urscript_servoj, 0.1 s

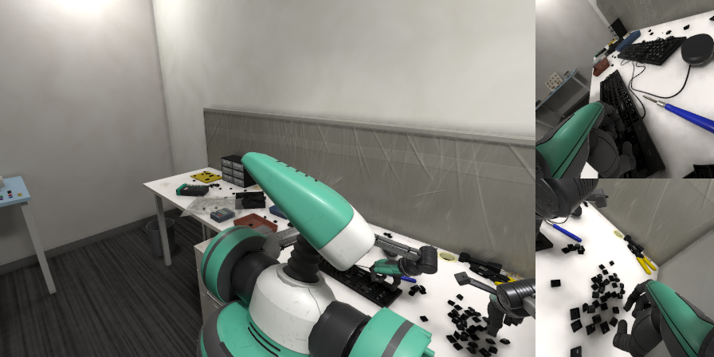R joints 143 79 -122 120 74 -57 38, 551 -287 87, 1 1 -100, 99 14 1, 10, tips 18 29 107, 17 65 108, 7 43 74, -10 40 66, -22 39 59. L joints 115 -7 -109 59 84 -115 149, 577 16 23, 0 13 -99, -3 -99 -13, 10, tips 17 -29 108, 18 -64 107, 7 -43 72, -10 -41 64, -21 -40 58. Torso joints 108. Base. Camera -255 -308 702, 64 70 -33, 74 -68 -1
servoj([2.4878, 1.3857, -2.1224, 2.1025, 1.2912, -0.9948, 0.6693]) # right
rq_move(229) # right
set_thumb([0.018, 0.029, 0.107]) # right
set_index([0.017, 0.065, 0.108]) # right
set_middle([0.007, 0.043, 0.074]) # right
set_ring([-0.010, 0.040, 0.066]) # right
set_little([-0.022, 0.039, 0.059]) # right
servoj([2.0009, -0.1157, -1.9109, 1.0372, 1.4634, -2.0114, 2.5984]) # left
rq_move(229) # left
set_thumb([0.017, -0.029, 0.108]) # left
set_index([0.018, -0.064, 0.107]) # left
set_middle([0.007, -0.043, 0.072]) # left
set_ring([-0.010, -0.041, 0.064]) # left
set_little([-0.021, -0.040, 0.058]) # left
set_torso([0.108])
set_base([0.000, 0.000, 0.0000])

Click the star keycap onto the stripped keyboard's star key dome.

servoj([2.4890, 1.3868, -2.1214, 2.1029, 1.2923, -0.9959, 0.6682]) # right
set_thumb([0.017, 0.029, 0.107]) # right
set_index([0.018, 0.064, 0.108]) # right
set_middle([0.007, 0.044, 0.074]) # right
set_little([-0.021, 0.039, 0.059]) # right
servoj([2.0088, -0.1955, -1.9406, 0.9437, 1.4976, -2.0057, 2.5750]) # left
rq_move(225) # left
set_thumb([0.018, -0.028, 0.109]) # left
set_index([0.017, -0.064, 0.108]) # left
set_middle([0.007, -0.043, 0.073]) # left
set_base([0.000, 0.000, -0.0001])
